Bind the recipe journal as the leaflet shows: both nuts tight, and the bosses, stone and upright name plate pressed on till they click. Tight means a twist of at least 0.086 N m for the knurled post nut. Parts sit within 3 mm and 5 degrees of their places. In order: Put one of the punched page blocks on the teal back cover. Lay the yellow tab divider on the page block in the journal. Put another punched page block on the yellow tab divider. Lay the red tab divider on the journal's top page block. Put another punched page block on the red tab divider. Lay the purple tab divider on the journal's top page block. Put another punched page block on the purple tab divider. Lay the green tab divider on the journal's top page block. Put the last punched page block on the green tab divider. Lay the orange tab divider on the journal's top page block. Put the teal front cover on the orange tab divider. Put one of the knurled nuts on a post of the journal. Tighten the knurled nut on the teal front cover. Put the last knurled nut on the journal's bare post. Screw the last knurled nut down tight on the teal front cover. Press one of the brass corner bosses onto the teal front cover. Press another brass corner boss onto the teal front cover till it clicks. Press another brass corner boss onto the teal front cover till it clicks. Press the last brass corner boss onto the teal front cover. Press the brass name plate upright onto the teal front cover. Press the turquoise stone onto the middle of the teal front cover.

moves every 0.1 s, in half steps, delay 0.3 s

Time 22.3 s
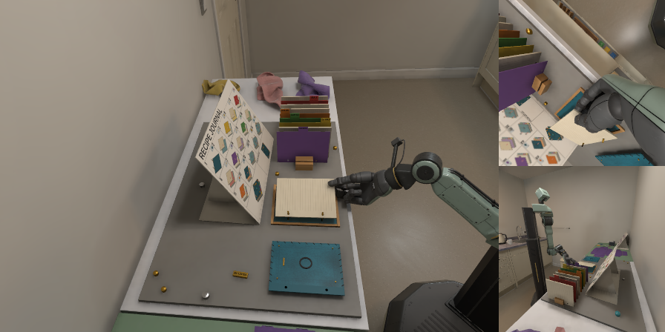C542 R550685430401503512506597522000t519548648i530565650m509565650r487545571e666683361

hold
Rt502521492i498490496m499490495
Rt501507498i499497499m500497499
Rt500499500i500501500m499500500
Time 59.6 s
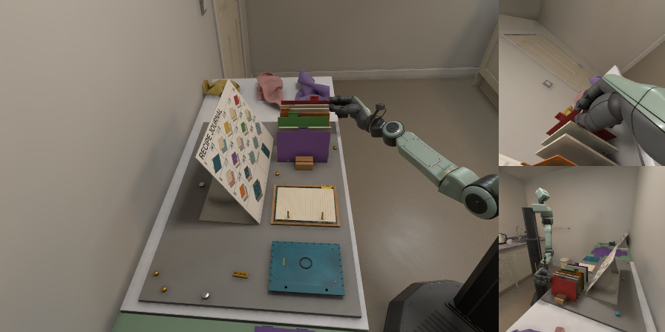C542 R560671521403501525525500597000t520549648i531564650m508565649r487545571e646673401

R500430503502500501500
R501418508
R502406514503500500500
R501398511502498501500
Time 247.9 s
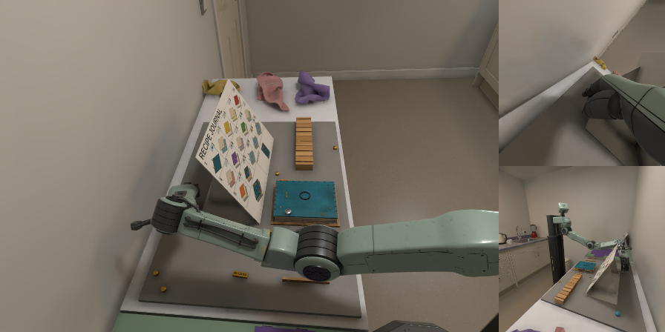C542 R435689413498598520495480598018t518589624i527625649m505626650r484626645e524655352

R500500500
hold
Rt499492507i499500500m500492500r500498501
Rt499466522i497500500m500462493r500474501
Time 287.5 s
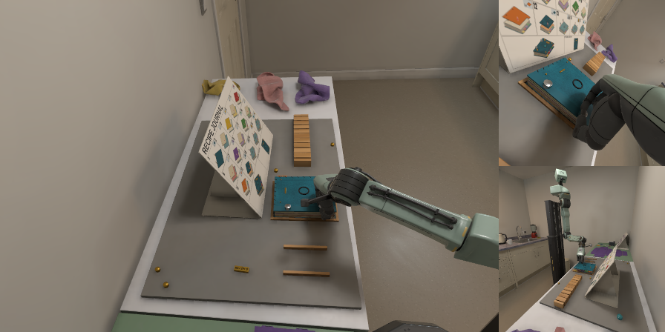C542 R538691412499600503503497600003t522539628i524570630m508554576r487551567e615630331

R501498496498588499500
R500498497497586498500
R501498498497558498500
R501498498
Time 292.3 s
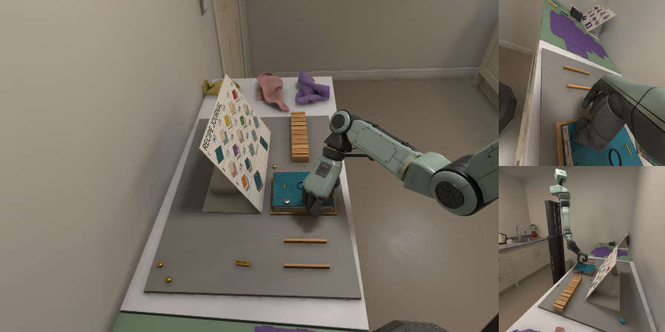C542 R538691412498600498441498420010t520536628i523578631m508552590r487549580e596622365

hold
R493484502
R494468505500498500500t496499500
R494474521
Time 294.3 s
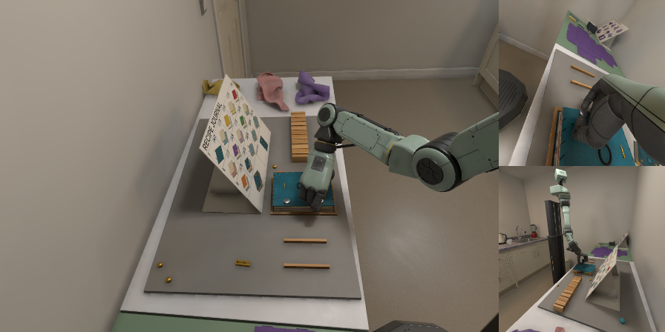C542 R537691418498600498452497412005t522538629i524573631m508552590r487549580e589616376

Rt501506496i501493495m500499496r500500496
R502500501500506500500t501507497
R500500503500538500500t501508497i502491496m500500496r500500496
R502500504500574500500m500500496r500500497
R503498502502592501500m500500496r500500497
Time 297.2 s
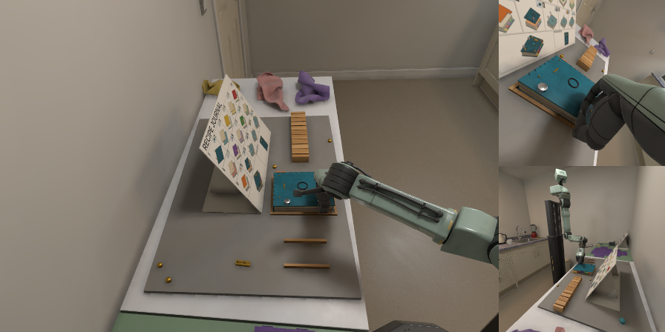C542 R539691418500600503515497599004t523539628i525570630m508554575r487551567e610630335

R498500499498586499500
R498500499498562499500
hold
R501500498497504500500
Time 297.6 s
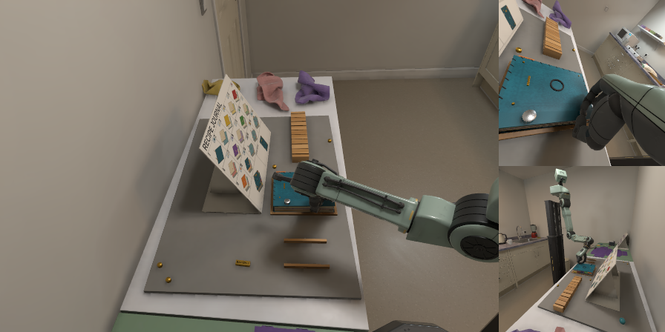C542 R539691417501600503568496573004t523539628i525570630m508554575r487551567e595627343

hold
hold
Rt501505498i501496498
Rt500501500i500499500
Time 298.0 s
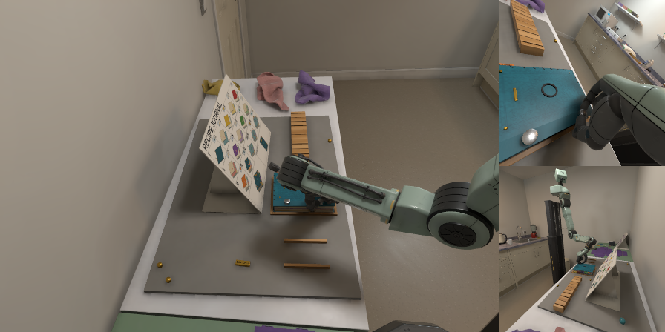C542 R539691417502600503581497558004t522539628i525570630m508554575r487551567e587624349

Rt500499500i500501500
hold
Rt500499500i500501500
Ri500501500
Rt500495500i499504500
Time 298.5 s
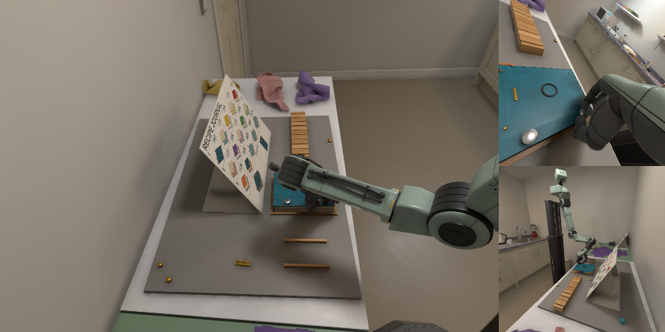C542 R539691417502600502581497558006t523537628i525571631m508554575r487551567e587624349

Rt500494500i499508500m500499506r500498505
Rt500496500i498509500m500498509r500499506
Rt500501500i499507500m500498509r500499506
R499500502500486500500t500503500m500500507r500499507
R500500503500452500500m500501505r500499506
R503502502500424500500m500501504r500499505
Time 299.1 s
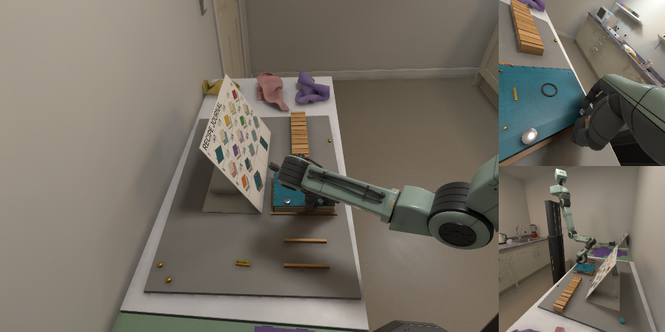C542 R539691417502600502581497558014t522531628i524578630m508552581r487550571e587624349

R504502501500416500500i500500501
R502500501500416500500i500499501
R499500502502424501500i500498501
R499502502502434501500
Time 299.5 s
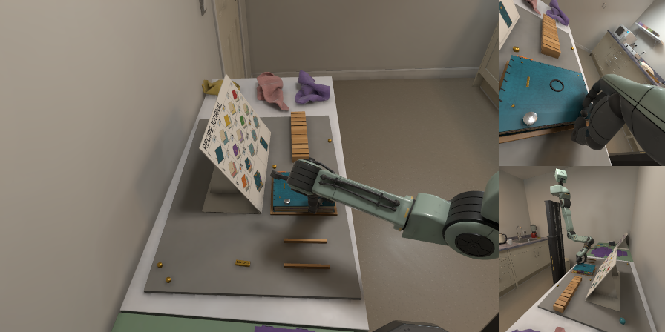C542 R539691418502600502558497581013t522534628i523581630m508552588r487549578e596627343

R500502503500438503500i500498500
R502502501500442503500
R500500500502448501500
R500500500502452501500
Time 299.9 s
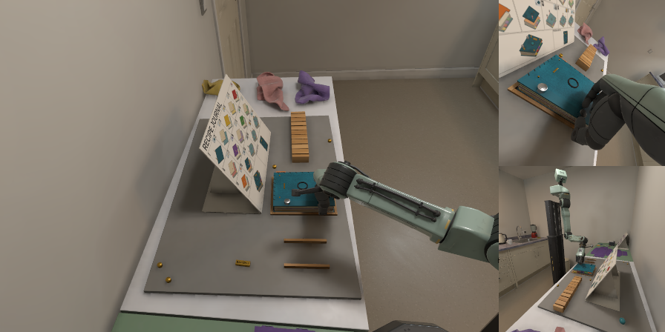C542 R539691418501600503505497600012t522534628i523579631m508552589r487549579e610630335

R499502502499452502500
R499500502499454502500
R499500502502456501500
R499500502502456501500
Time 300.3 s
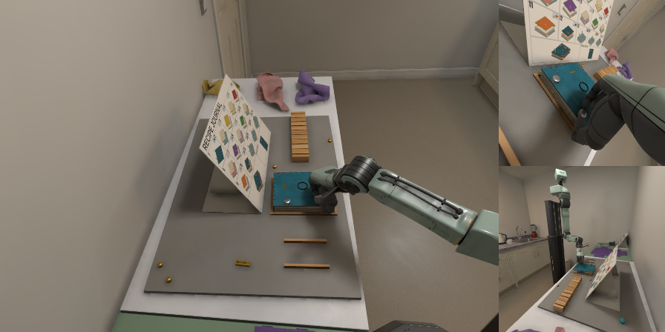C542 R538691418500600503464497593012t522535628i523578631m508552589r487549579e616630330

R502500501500454500500
R500500503500452500500
R499500502500452500500
R499500502498452499500
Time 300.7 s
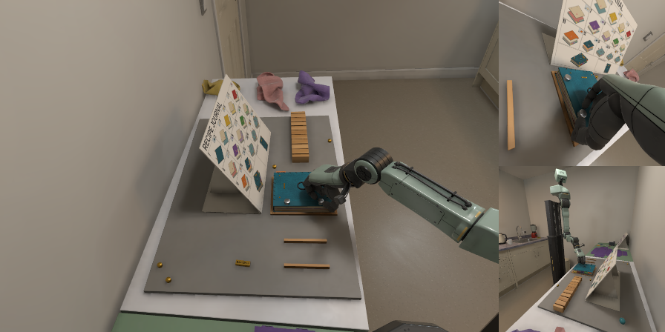C542 R538691418498600503434497575011t522535628i523578630m508552589r487549579e616630330

R499500502498450499500
R498502499497444500500
R498502499499438502500
R499500502500434500500
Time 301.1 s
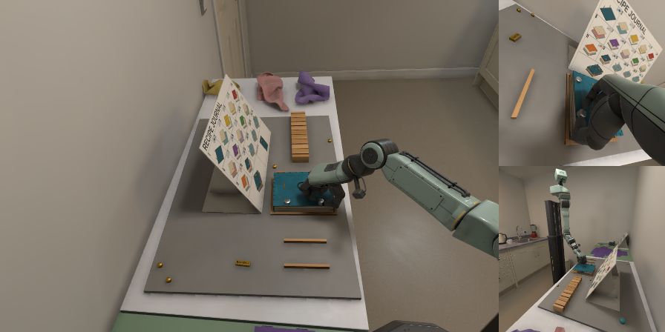C542 R538690419498600502411497546012t522535628i523578631m508552589r487549579e613630335

R499502502500426497500
R497502500500418497500
R498502499497410498500
R498502496497406498500
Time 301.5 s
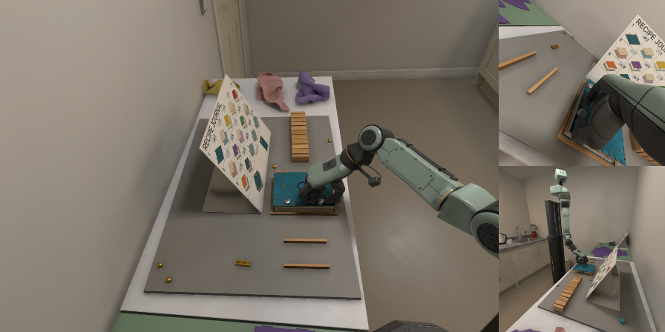C542 R537691418496600501400496501011t522535628i523578631m508552589r487549579e608628346

R498500499498408499500
R497502500498414499500t498499501
R498502499498446496500t498499501
R500500497498480496500t499499501
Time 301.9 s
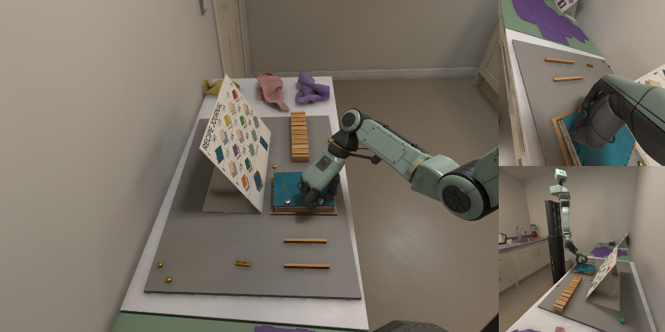C542 R537691418497600499421497439011t524535628i523578631m508552589r487549579e598622365

R502500497
hold
hold
hold
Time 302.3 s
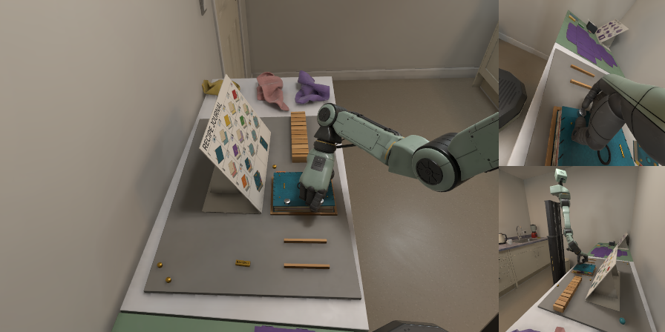C542 R536691418498600498453497412011t522535628i523578631m508552589r487549579e589616376

Rt500503500i500496500
Rt500505500i500495500
hold
Ri501495500
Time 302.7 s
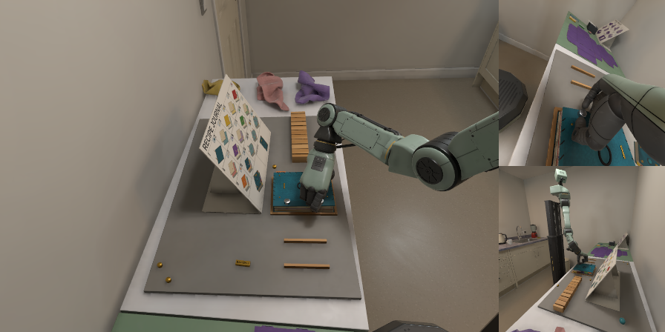C542 R537691418499600497453497412011t522535629i523578631m508552589r487549579e589615376

Rt501497500i501495500
Ri500499500
Rt500501499i500498498m500500499
Rt501505498i501495497m500500496r500500497
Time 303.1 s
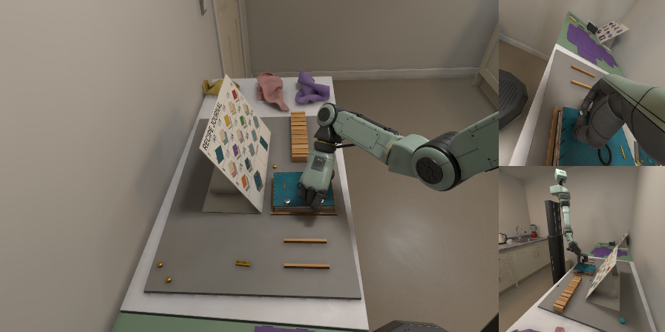C542 R537691418499600497452497412005t522539629i524573631m508552589r487549579e589615376

Rt500507497i501493496r500500496
Ri501494497m500500496
R502500501500522500500t500507498i501493497m500500496r500500497
R500500503502560501500t501507498i501492497m500500496r500500497
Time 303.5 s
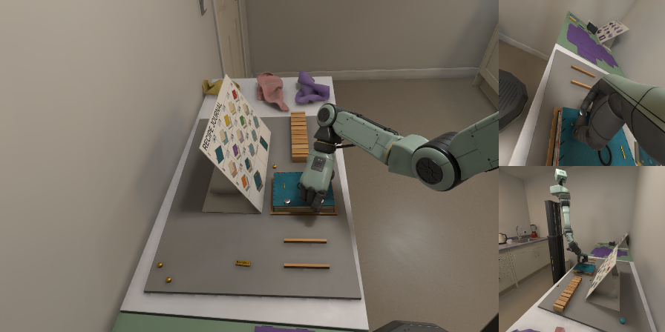C542 R537691418499600497452497412004t522538628i524571630m508552587r487549578e589615376

R502498504502584501500m500500496r500500497
R503500502502592501500m500500496r500501497
R503500502500592500500m500500496r500501497
R503500502500590500500m500500497r500501497
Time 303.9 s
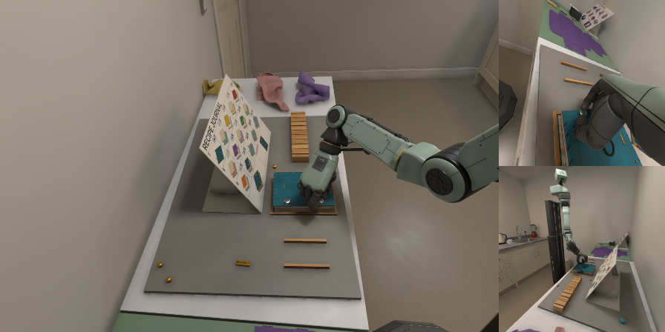C542 R537691418498600498429498430003t522539628i524571630m508553582r487549573e594619371

R502500501502584501500m500501497r500501497
R503500500503574502500
R503500500503568502500
R503500500502562501500r500502499
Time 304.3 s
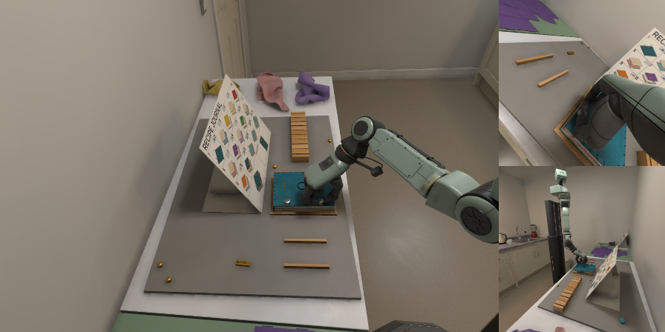C542 R537691418498600499400498491003t522539628i524571630m508553577r487550570e605627352

R503500500502554501500
R502500501503550500500
R503500500501550498500
R501500498502548501500
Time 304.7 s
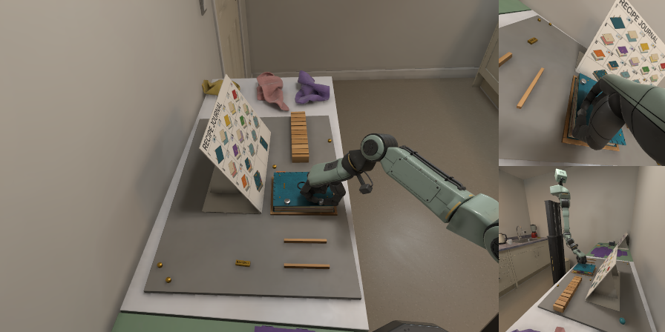C542 R538691418497600501408497540004t522539628i524571630m508554576r487551568e611630338

R501500498502546501500
R501500498500546500500
R501500498500546500500
R501500498500546500500
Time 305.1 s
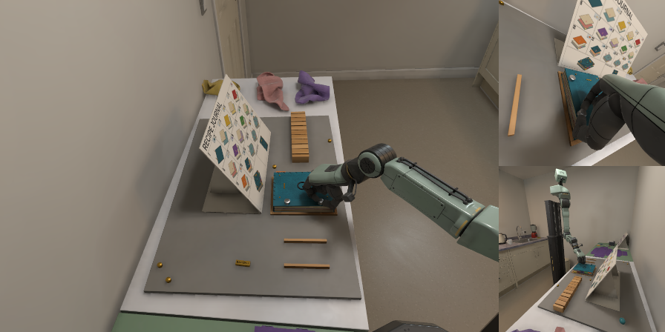C542 R538691419498600502430497571004t522539628i524570630m508554576r487552568e615630331

R501500498501546498500
R501500498501546498500
R501500498500548500500
R501500498500552500500
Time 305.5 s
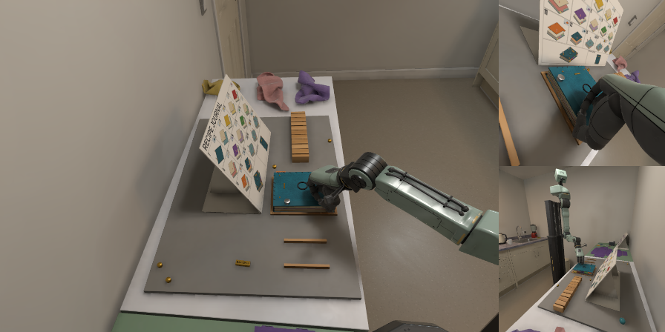C542 R539691418499600503459497591004t522539628i524570630m508554576r487552568e616630330

R500500497500558500500
R500500497498560499500
R498500499498566499500
R498500499498576499500
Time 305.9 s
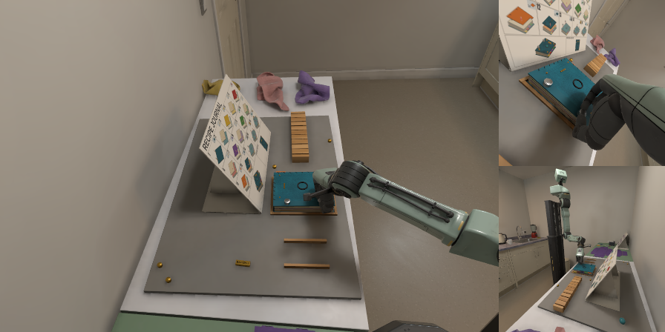C542 R539691418500600504497496600004t522539628i524570630m508554576r487552568e613630332

R498500499498582499500
R497500498498584499500
R497500498498576499500
R498500499497544500500
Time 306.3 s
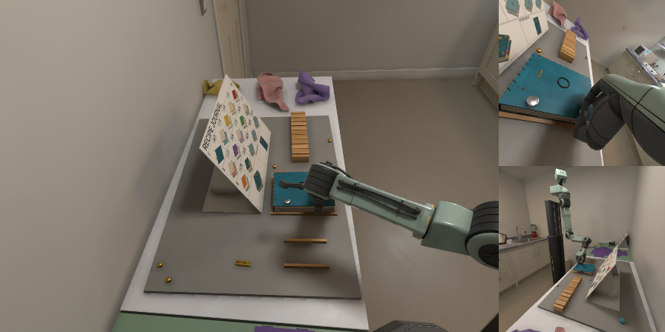C542 R539691418501600503549497587004t522539628i524570630m508554576r487552568e602629340

hold
hold
Ri501493497
Rt501503499i501497499
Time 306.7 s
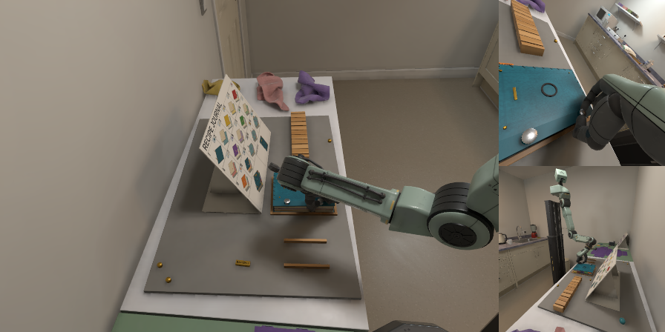C542 R539691417502600502581497558004t522539628i524570630m508554576r487552568e587624348

R500500500500500500500t499500500i500500501
Rt500499500i500501500
hold
Rt500499499i500501499
